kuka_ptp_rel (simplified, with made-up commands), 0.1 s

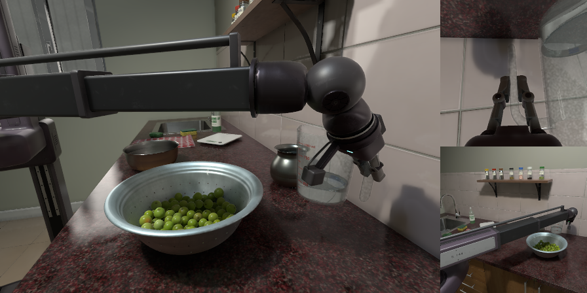R joints -47 258 262 30 -62 -45, 726 861 137, -1 64 -77, -100 6 6, 9. Torso joints 637. Camera 931 472 293, -87 41 -27, 44 90 -4

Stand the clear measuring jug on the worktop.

GRIP(0.4)
SET_torso({t1 -10.4})
